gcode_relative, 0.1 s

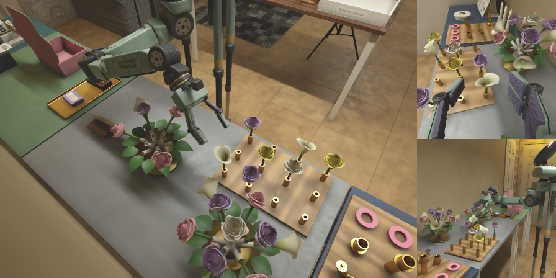R 688 299 201, 42 70 -58, 86 -51 1, 76. Base. Camera 1110 440 737, -58 -21 -79, -31 95 -3

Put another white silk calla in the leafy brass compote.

G91 G1 X1.4 Y1.8 Z-3.1
